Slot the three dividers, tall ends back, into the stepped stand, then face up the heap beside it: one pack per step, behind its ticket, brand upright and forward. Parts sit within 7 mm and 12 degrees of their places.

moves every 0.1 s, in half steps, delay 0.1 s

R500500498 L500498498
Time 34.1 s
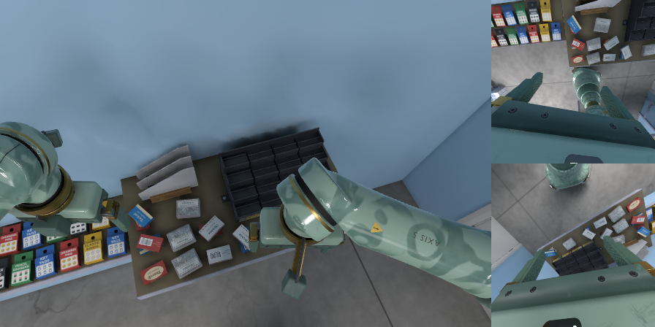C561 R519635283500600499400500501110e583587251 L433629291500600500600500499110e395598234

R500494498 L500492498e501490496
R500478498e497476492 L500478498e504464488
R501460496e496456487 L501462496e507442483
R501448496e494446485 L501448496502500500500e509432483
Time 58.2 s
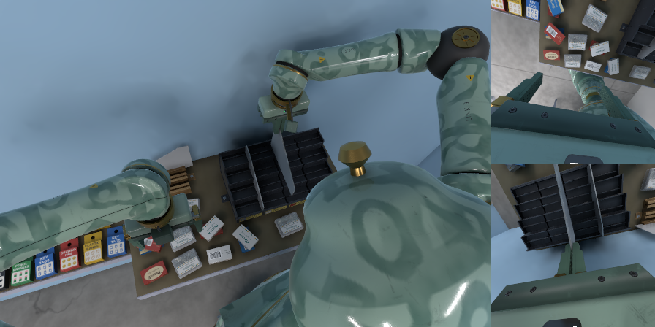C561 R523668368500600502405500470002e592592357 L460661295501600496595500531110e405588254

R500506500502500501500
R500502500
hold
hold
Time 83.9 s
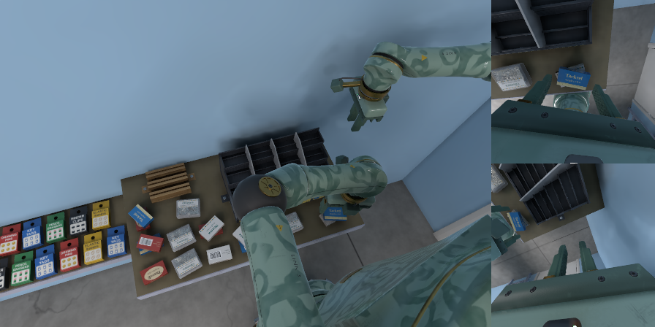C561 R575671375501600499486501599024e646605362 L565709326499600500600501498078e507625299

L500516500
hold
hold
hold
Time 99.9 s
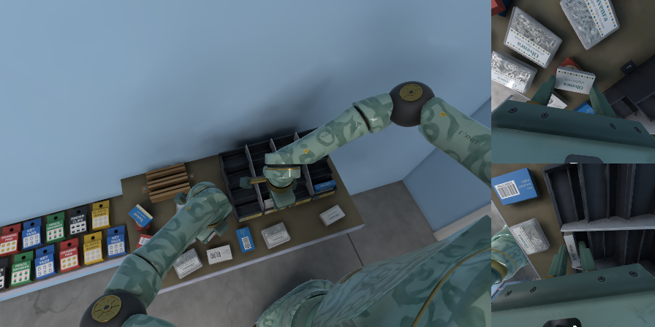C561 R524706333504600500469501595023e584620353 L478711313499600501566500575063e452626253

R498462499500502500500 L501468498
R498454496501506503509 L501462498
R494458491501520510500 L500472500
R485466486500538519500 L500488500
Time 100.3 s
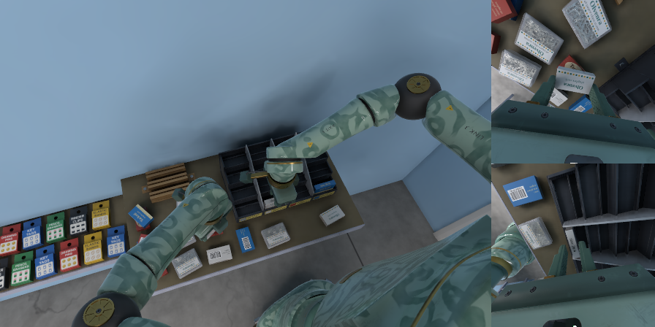C561 R523698332501600500475500597032e586615354 L478705313499600501566500575063e451623252

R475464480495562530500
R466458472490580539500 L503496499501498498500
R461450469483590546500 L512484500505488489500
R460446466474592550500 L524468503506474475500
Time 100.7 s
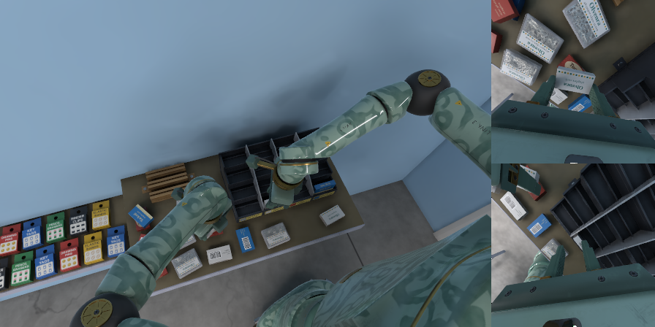C561 R516689327475597501528507596032e593618358 L479703313502600502563497578063e450622250

R460446466465588549500 L539446505506456457500
R460446466456584548500 L552426507505442439500
R460448466450576547500 L557414507498434428500
R463452468449566544500 L557412507491436424500
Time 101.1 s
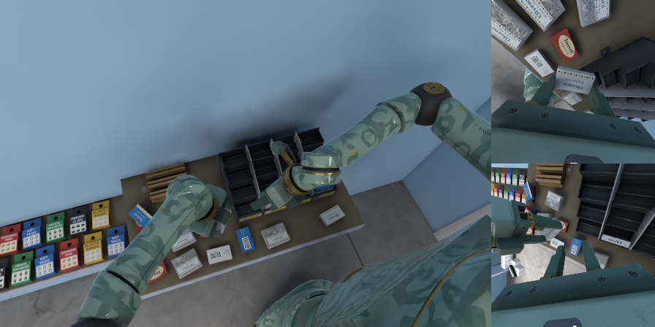C561 R508678319443582499568547557032e601632358 L489689314538592513523477595063e447621241

R473462476457550535500 L550420507488448432500
R482472484468534525500 L539436505487460445500
R490486489480518513500 L524462503491478466500
R496494495 L511484502495492485500
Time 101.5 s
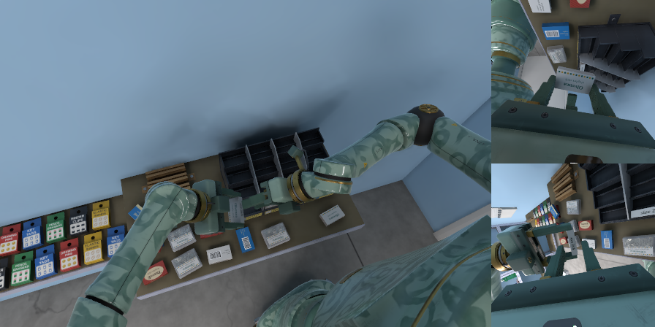C561 R503672315429570498568570523032e604643354 L497676315565573522485483597063e446621235

hold
hold
hold
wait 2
R501502498
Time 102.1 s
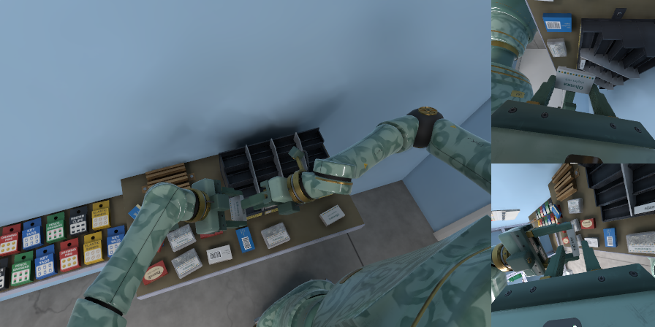C561 R503671315428570498568570523032e603643354 L498676316566572522484484598063e446621235

hold
hold
hold
R489510503501502498500
R476520504504504498500
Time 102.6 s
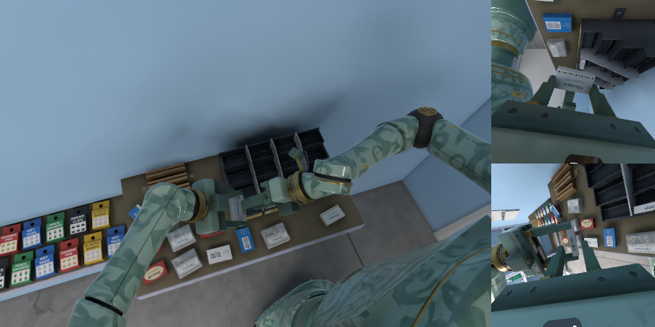C561 R503672315428570498568570523032e603643354 L498676316566572522485484598063e446621235

R470526503
R472524499
R484516499
R497506501500500500479
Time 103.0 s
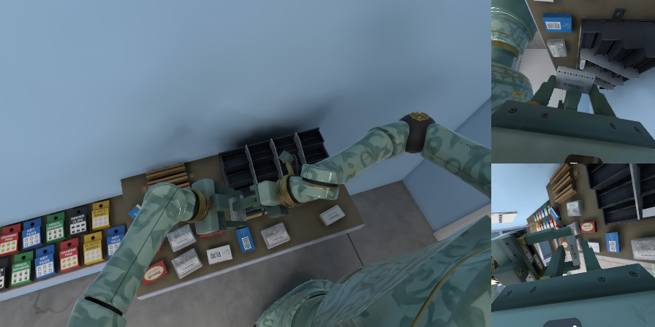C561 R497677316429571500569569523032e599646351 L498676316566572522485484598063e446621235

R503500499
hold
R501498498500500500497
L500498500500498500517
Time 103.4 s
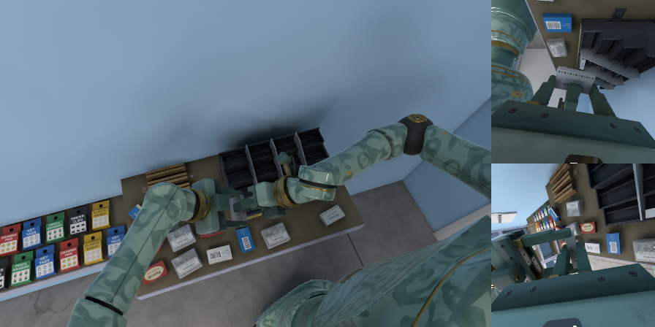C561 R497678316429571500569569523013e599646351 L498676316566572522485484598063e446621235

R501498498500500500497
hold
hold
L499498497
L493492496
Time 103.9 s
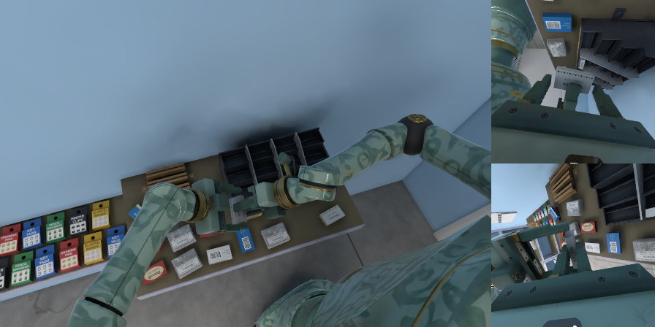C561 R497678316429571500569569523013e599646351 L498676316566572523484484597080e446621235

L487486494502502501500
R503500502503498499500 L472484492504506505500
R506502506508492495500 L456488487510514511500
R513506517520480487500 L441508485520532524500
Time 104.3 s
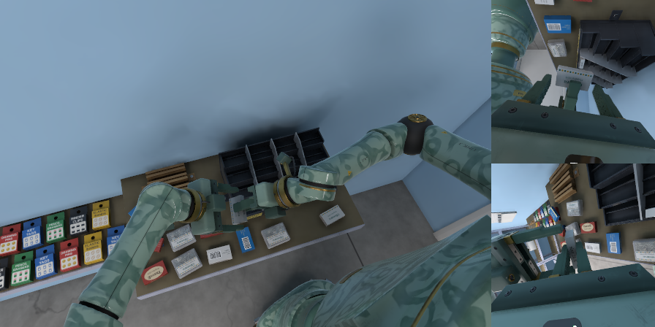C561 R497678316430571500569568524013e599645352 L493673314565573522487482597080e445620232

R523510528532466475500 L426532482531550538500e499496497
R534514540543448465500 L408550481535568550500
R541516547548432457500 L396558478538582556500
R544518551547422454500 L393562476533590556500
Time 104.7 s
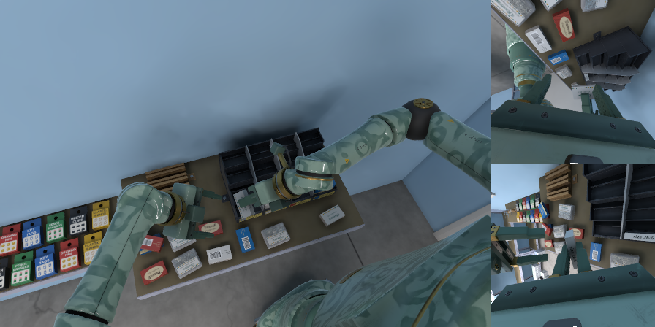C561 R503680323445583501567544560013e597629357 L476680310550585516534464587080e445620231

R546518552541414453500 L388562475526596556500
R548518551532408452500 L389560478518598554500
R548518551524406454500 L392558477512598550500
R544524546515410457500 L402552479504590543500
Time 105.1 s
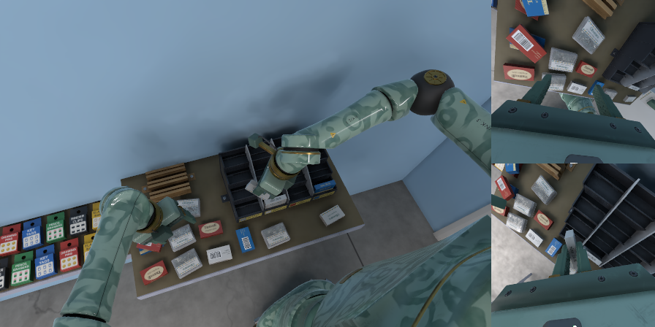C561 R513684335475597500523506597013e592613358 L453693305522597506591477534080e446624232

R538530540509420463500 L417542482498578537500
R527528529504442474500 L444528489496554526500
R517524518501464484500 L466516493498532515500
R508514505500482493500 L488508497500514507500
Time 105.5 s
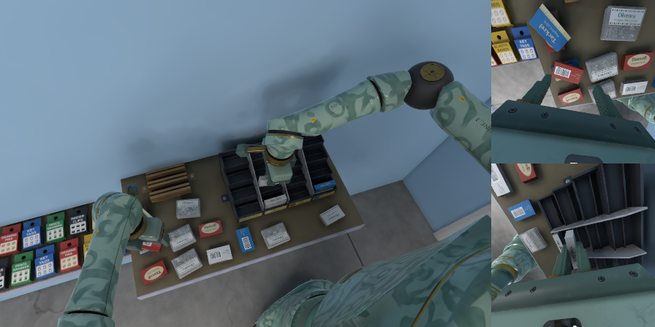C561 R519690343498600499473501596013e587611355 L437701302502600499599498486080e447627234

L497502498
R501500498
hold
hold
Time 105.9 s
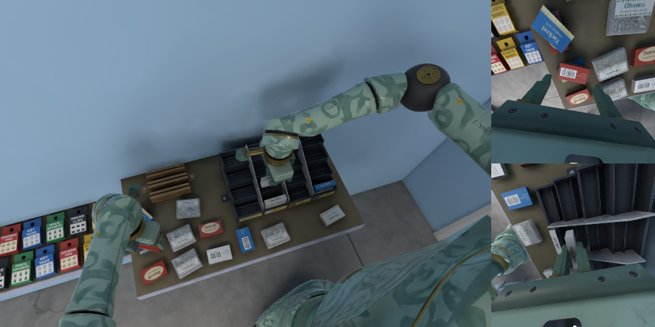C561 R520692343500600499469501595013e587611355 L436702301500600499598500482080e447627233

hold
hold
hold
L503498499
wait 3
R502508501 L500508500
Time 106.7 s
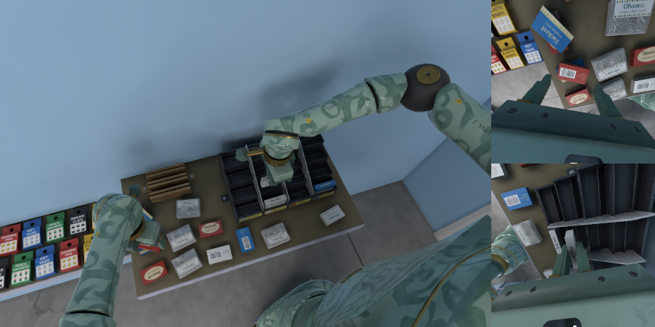C561 R520692343500600499469501595013e587611355 L436702301500600499598500482080e447627233

R502518501 L498520499502500501500
R500534500 L498534499503500502500
R500540500 L498542499e504512505
R501536498 L501540498
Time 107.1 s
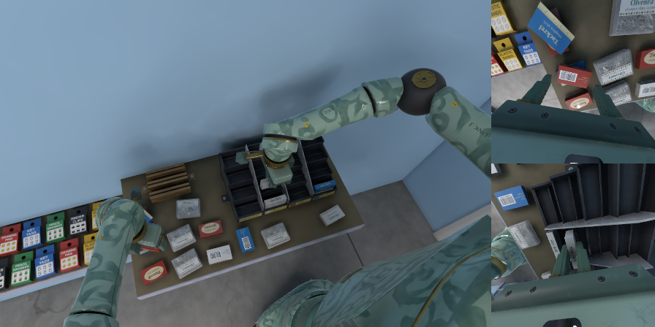C561 R520698343501600499469502595013e586615354 L436708301499600501598501482080e448630234

R500526500 L501526498
R500514500 L501514498
hold
hold
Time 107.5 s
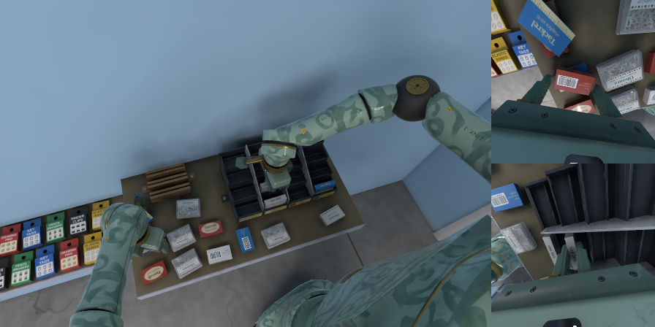C561 R520702343500600499469501595013e586617354 L436712301499600501598501482080e448631235

hold
R503500499500500500510 L500498500500500500481
hold
R500500500
hold
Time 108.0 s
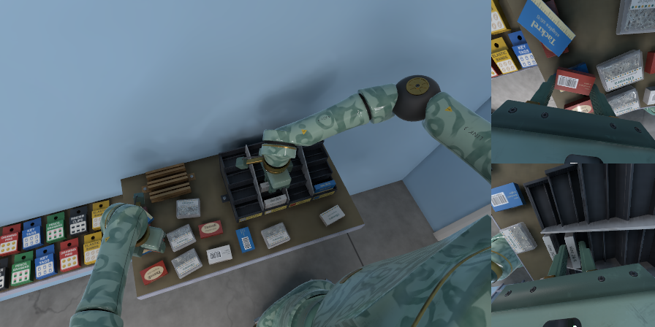C561 R520702343500600499469501595023e586618354 L436712301499600501598501482063e448631235

R501494498 L501494498
R501482498 L503484499
R500468500500502500500 L506468501501496498500
R501458498501504503500 L515456502501488494500
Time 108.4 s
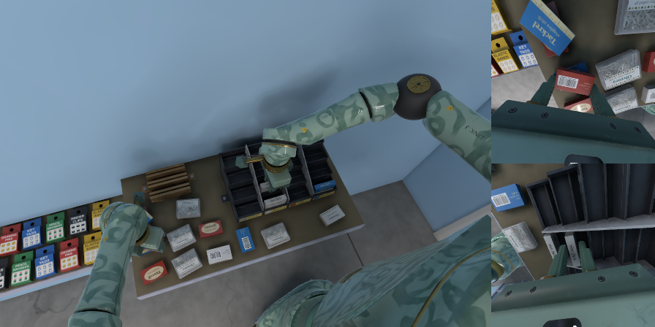C561 R520698343500600499469501595023e586615354 L436709301499600501599501483063e448630234

R498458492500512507509 L535452508501470487500
R491464485499528513500 L564452514503446476500
R484470473496550521500 L589452520501426465500
R475468461492572532500 L607450524497410456500
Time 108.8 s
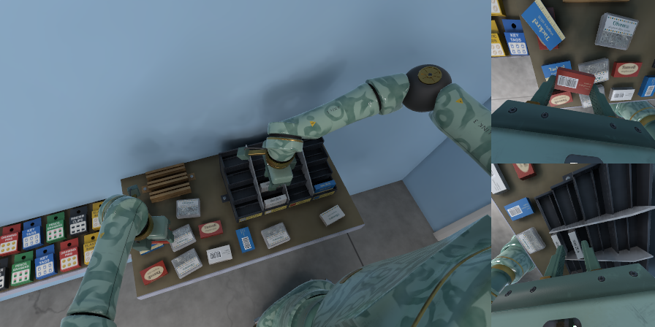C561 R518691340491600499490500599032e590612357 L448699304514599505597485519063e447626232

R470464450484586542500 L618446526488404450500
R468460445476592546500e541546514 L622442527480402445500
R468456445466592547500e538560507 L625442526472404443500
R467456447457588546500 L624440528466408441500
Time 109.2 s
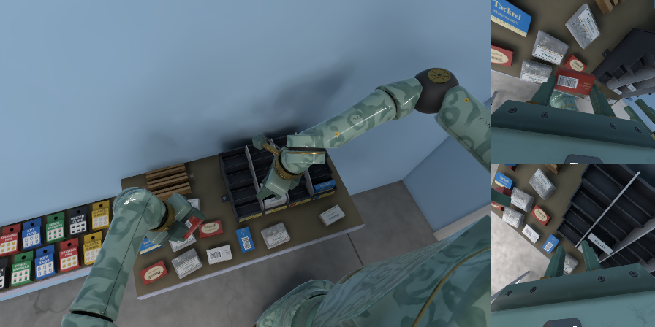C561 R511683329460591500549522585032e598621360 L473688310542589514550464578063e446623232

R467456447451580545500 L615444524463418442500
R471458449448572543500 L599450522464430447500e500492512
R475464456452558536500 L577460517470448458500
R482476468463540526500 L550474510477468472500
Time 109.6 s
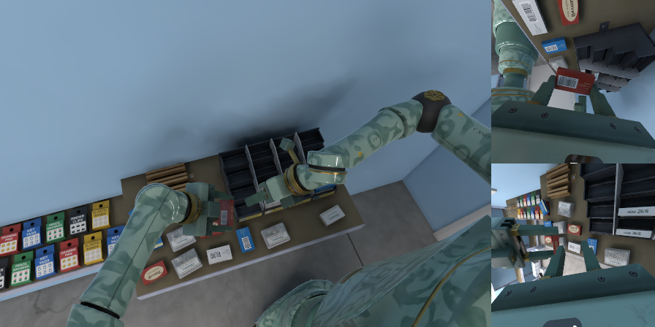C561 R505674318434575498569562537032e603637357 L494677315563575522493478597063e446622234

R489486479476524516500 L527486505489484484500
R495494490489510507500
R498498496496504502500
L500500500500500500500
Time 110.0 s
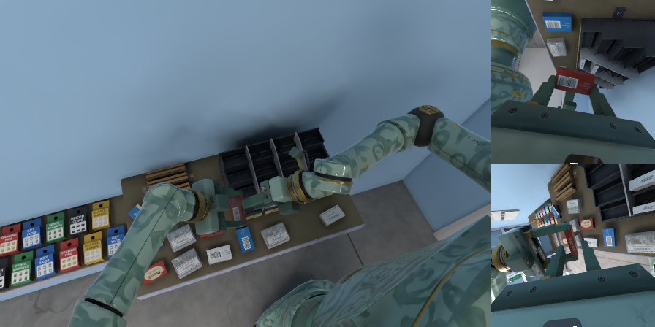C561 R503672315428570498568570522032e604642355 L498676316567571523484484597063e446622235

hold
hold
R489508498503498499500
R476518497507498497500
R471524498
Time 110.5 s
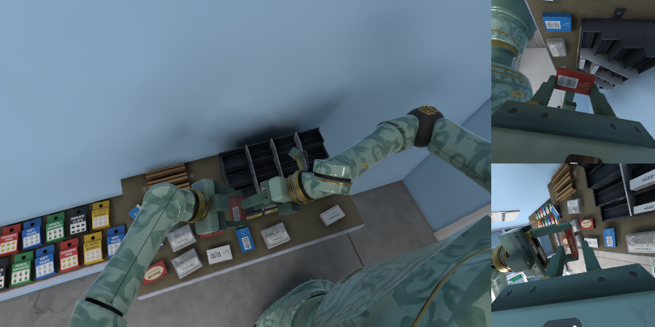C561 R502673315429570498568570523032e601643354 L498676316567571523484484597063e446622235

R472524499
R486516500
R497504501500500500479
hold
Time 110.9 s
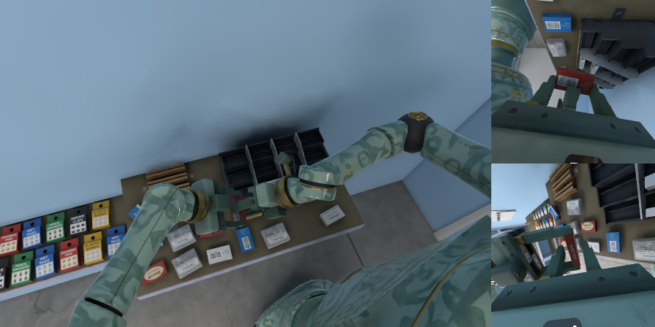C561 R497677315429571499569569524029e598644352 L498676316567571523484484597063e446622235

hold
hold
L500500500500500500517
R500498500500500500497
R501498498
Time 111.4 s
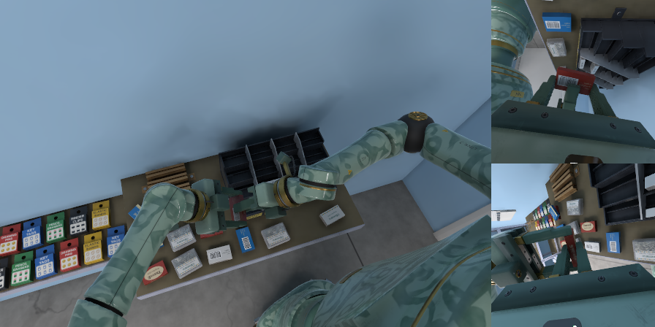C561 R497677315430571499569569524013e598644352 L498676316567571522484484597080e446622235

L501498498
hold
L495492497
R502500501 L486486496
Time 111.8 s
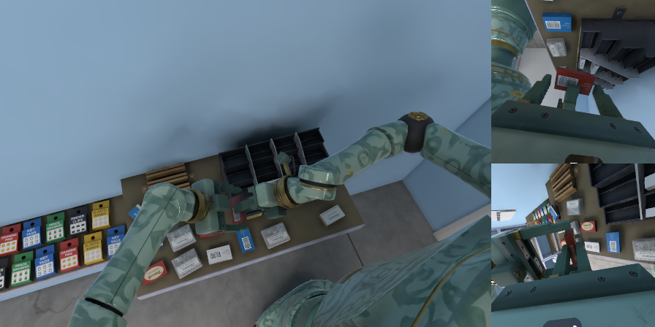C561 R497677315429571499569569524013e598644352 L498676316567571522484484597080e446622234

R507502504495506497500 L474480493504504505500
R516506508489514491500 L462482493509512508497
R539514520475532480500 L452498498519526519500
R566524534461552469500e525490513 L440520505527542529500
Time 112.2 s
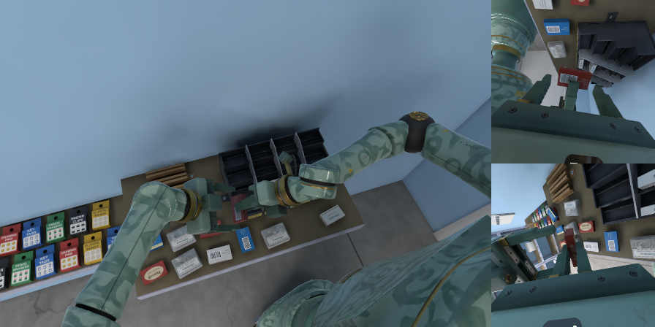C561 R500678316433574500573566515013e600645352 L491672314565573522491479597077e445620232

R586532547451572458500e528474522 L425536510537560539500
R599536552450586452500e527458529 L410544512543576548500
R606536554454594448500e527466524 L398550512543588552500
R606534554464594447500 L394550512538594552500
